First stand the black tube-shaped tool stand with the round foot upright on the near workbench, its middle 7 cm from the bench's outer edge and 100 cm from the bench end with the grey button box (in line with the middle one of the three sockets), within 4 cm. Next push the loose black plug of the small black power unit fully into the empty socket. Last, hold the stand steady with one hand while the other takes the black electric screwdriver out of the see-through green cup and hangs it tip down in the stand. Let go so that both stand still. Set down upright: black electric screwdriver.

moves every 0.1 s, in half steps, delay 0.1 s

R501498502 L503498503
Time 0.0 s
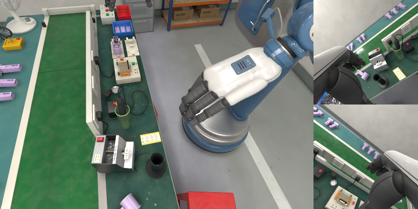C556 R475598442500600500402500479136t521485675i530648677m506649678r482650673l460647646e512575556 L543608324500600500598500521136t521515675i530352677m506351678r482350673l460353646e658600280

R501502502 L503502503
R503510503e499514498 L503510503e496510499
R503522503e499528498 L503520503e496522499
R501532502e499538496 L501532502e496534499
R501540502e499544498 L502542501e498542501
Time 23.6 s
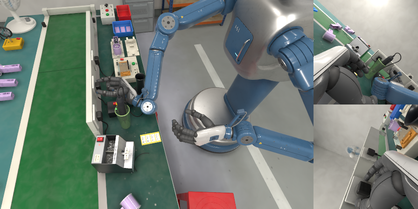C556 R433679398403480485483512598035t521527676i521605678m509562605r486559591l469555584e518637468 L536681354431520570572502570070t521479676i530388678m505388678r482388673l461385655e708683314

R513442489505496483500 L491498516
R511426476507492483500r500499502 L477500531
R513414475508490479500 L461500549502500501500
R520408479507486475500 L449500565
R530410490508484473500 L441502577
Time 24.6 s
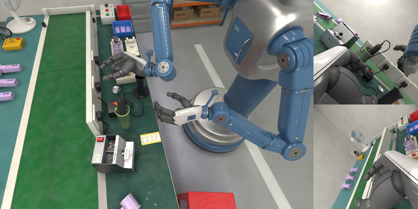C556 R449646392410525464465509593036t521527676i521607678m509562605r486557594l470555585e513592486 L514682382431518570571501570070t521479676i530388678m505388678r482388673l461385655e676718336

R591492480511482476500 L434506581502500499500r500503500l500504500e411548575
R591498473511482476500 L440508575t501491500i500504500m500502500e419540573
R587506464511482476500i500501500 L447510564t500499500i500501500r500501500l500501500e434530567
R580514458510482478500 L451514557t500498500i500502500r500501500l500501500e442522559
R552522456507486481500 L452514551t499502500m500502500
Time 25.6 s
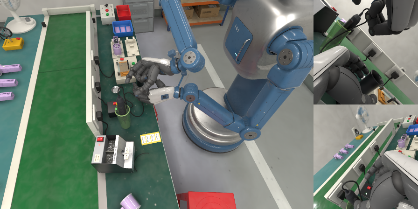C556 R478652375433556451447511584045t521521676i521612678m509562605r486557594l470555585e516586482 L485688415431516571571500570062t521475676i529391678m505392678r482391673l461389655e643734368

hold
L501500502t500499500i500502500m500501500r500502500l500501500
Lt500496500i500505500m500505500r500505500l500505500
Li500505500r500505500
Lt500496500i500505500m500505500r500505500l500505500
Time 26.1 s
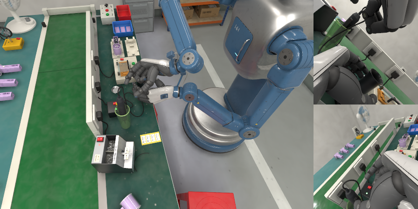C556 R478653375434556451447511584045t521521676i521612678m509562605r486557594l470555585e516587482 L485688415431516570571500570059t521474676i529394678m505393678r482393673l461390655e643734369

Lt500496500i500505500m500505500r500505500l500505500
Li500505500m500505500r500505500l500505500
Lt500496500i500505500m500505500r500505500l500505500
Lt500496500i500505500m500505500r500505500l500505500
Lt500496500i500505500m501500500r500505500l500505500
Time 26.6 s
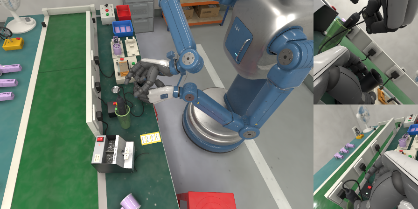C556 R478653375434556451447511584045t521521676i521612678m509562605r486557594l470555585e516587482 L485688415431516570571500570046t521469676i529401678m505401678r482401673l461397655e643734369

Lt500496500i501500500m500499500r500505500l500505500
Lt500496499i500503499m500502499r500501500l500505500
Lt501484496i500510497m500506498r500503499
Lt502473493i499516496m500509498r501505498
Lt503469491i499518495m500510497r501506498
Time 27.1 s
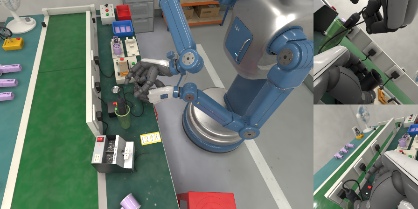C556 R478653375434556451447511584045t521521676i521612678m509562605r486557594l470555585e516587482 L485688415431517570571500570039t522464676i530404678m506403678r482404673l461406655e643734369

Li499518495
Lt503469491i499518495r500505499l500501500
Lm501510497
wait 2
Rt500499501i500502501m500500501
Rt500492502i502510502m499501513
Rt500480502i506520502m498513542
Rt500471500i508529499m498553565
Rt500473497i508521498m501573555
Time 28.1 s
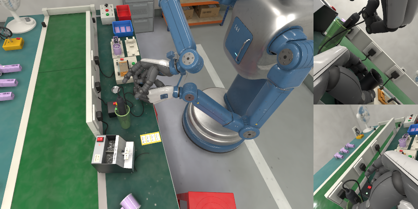C556 R478653375434556451447511584071t521506678i526629680m507568638r486557594l470555585e516587482 L485688415431517570571500570038t522464676i529405678m506404678r482405673l461407655e643734369

Ri507514497m502568525
Rm502535502
Rm501516499
hold
R500500500t500503501i500497501m500494501
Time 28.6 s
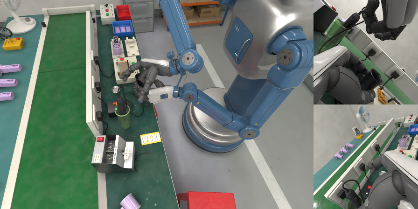C556 R478653375434556451447511584136t521485675i534649677m509648678r486557594l470555585e516587482 L485688415431517570571500570038t522464676i529405678m506404678r482405673l461407655e643734369

R493506496t500506501i500494501m500488500e495522495
R488510490t500509501i500491501m500489500e491538493
R487514488t500510501i500490500m500492500e492540492
R487516488501500502500t500510500i500490500m500491500e493546490
R483516485t500510500i500490500m500490500e493552490
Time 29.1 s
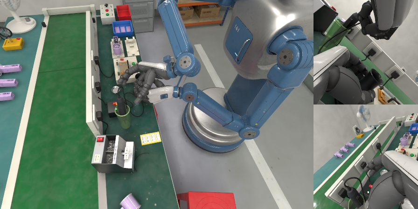C556 R475656372434557451447510584118t521496677i534636678m509634678r486557594l470555585e515592481 L485688415431517570571500570038t522464676i529405678m506404678r482405673l461407655e643734369

R482518484t500510500i500490500m500489500e493558490
R482518484499500502500t500510500i500490500m500490500e492566492
R482518484t500511500i500490500m500489500e494564490
R482520484499500502500t500510500i500490500m500490500e497564487
R483518487t500510500i500490500m500489500e499554487
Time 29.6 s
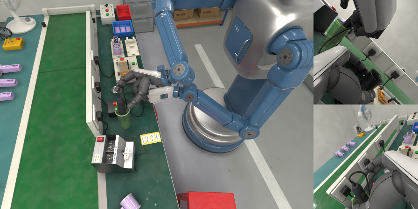C556 R469661367433557452447509584084t521513677i534619678m509617678r486557594l470555585e513607478 L485688415431517570571500570038t522464676i529405678m506404678r482405673l461407655e643734369

R484514489499500504500t500509500i500490500m500489500 Le495502495
R488510490t500510500i500489500m500494500
R492510492499500502500t500510500i500494500m500495500
R495504495t500503500i500495500
R498502499t500503500
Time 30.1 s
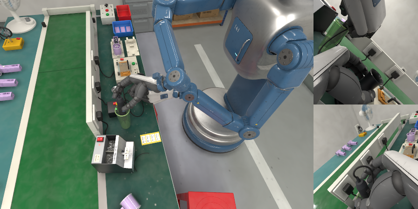C556 R465666364432557453447508585055t521528677i534605678m509604678r486557594l470555585e514615475 L485688415431517570571500570038t522464676i529405678m506404678r482405673l461407655e643734369

Ri500497499m500498499r500500499l500500499
Rt500501500i500498500m500498500r499500500l500501500
R501496502t500503500i500495500m500495500l500501500
Rt500506500l501500500
Ri500494500m500495500
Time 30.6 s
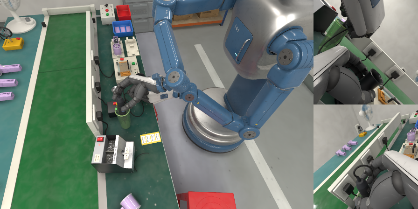C556 R465666364432556453447508585048t521530677i534599678m509599678r485557594l470556585e514615475 L485688415431517570571500570038t522464676i529405678m506404678r482405673l461407655e643734369

Rt500506500i500494500m500495500r501500500
Rt500505500i500494500m500495500
Rt500505500i500494500m500495500
Rt500505500i500494500m500495500
Rt500506500i500494500m500495500
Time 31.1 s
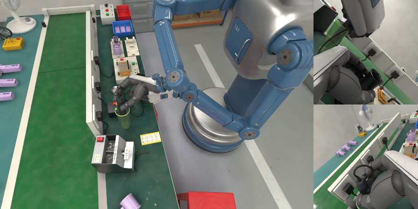C556 R465666364432556453447508585031t521539677i534590678m509592678r486557594l470555585e514615475 L485688415431517570571500570038t522464676i529405678m506404678r482405673l461407655e643734369

Rt500501500i500494500m500499500
Rt500504499i500498499m500498499
Rt501511497i499496498m500495498r499500497l500500498
Rt501518495i498494497m500493497r500500496l500500496
Rt501518495i498492498m499492497r500500496l501500496 Lt502469491i500518495r501506498
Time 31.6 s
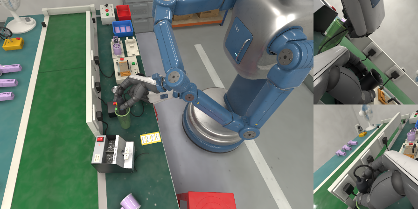C556 R465666364432556453447508585026t521541677i534587678m509590678r486557592l470556583e514615475 L485688415431517570571500570038t522464676i529405678m506404678r482405673l461407655e643734369

R501494502m499491497r500500496l501501496
R504482495504500501500i499491498r500500496l501501496
R506468487508500502500t502517496r500501496
R508452486509500505500r500501496l500501497
R508442488509500505500t503518495r499501496l500501497
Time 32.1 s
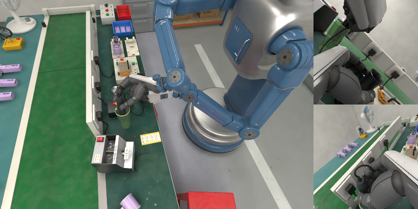C556 R465662362432558455447504585025t520542677i534586678m509590678r486558586l470557577e515613473 L485688415431517570571500570038t522464676i530405678m506404678r482405672l461407655e643734369

R506426493505498504500
R504414499r499501497l500501497
R501400504500496500500
R501394504
R500392506500496500500r500502498l500501499
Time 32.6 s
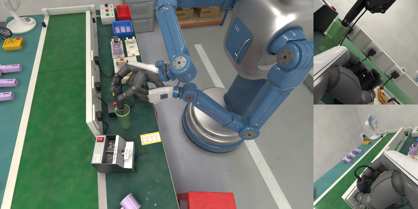C556 R466640360432558455445500584025t520542677i534586678m509590678r486559581l469558573e517600471 L485688415431517570571500570038t522464676i530405678m506404678r482405672l461407655e643734369

R503396511499496502500e503456519
R512424545499494502500e488466549
R524460579499494502500e486446581 Lt503468490i499519495r500504499l500501500
R528484601498494501500e491424597
R531494606500494500500e493440600
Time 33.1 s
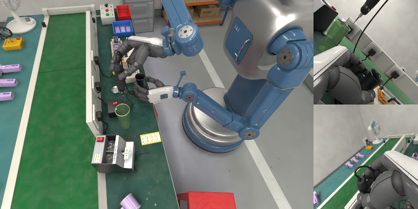C556 R469621371433557452441499581025t521542677i534586678m509590678r486560579l469559572e516585483 L485688415431517570571500570038t522464676i530405678m506404678r482405673l460408655e643734369

R532500607503494497500e488470601
R531504604501496496500
R529510604501496498500e496480595
R528518601e515450587
R528522593503498497500e523444575
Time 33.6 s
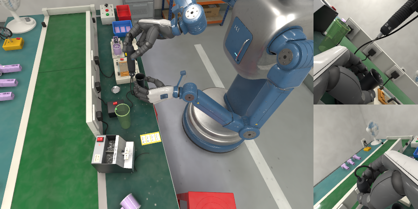C556 R478623399436557448437500577025t521542677i534586678m509590678r486560579l469559572e515574511 L485688415431517570571500570038t522464676i530405678m506404678r482405673l460408655e643734369

R525522580e513470564
R519518559503500497500e504496547
R511514541e500504531
R507506521
hold
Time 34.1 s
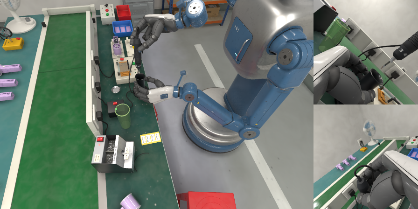C556 R483628415437558447436500576025t521542677i534586678m509590678r486560579l469559572e518567527 L485688415431517570571500570038t522463676i530405678m506404678r482405673l460408655e643734369

hold
R501498502
R501500502
R503512503502500501500
R504526501
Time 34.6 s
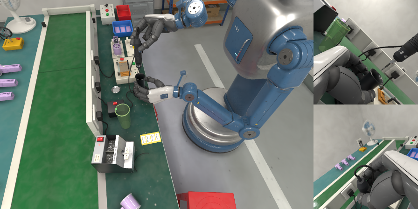C556 R483628415437558448436500577025t521542677i534586678m509590678r486560579l469559572e518567527 L485688415431517570571500570038t522463676i530405678m506404678r482405673l460408655e643734369

R504540501504500499500
R502548501
R501556502
R503562503
R503562503
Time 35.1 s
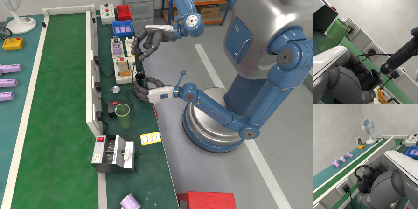C556 R483642415438560450436498577025t521542677i534586678m509590678r486560579l469559572e515573523 L485688415431517570571500570038t522463676i530405678m506404678r482405673l460408655e643734369

R504562501
R506558502
R503550503
R503538503e493522488
R503526503e496512491
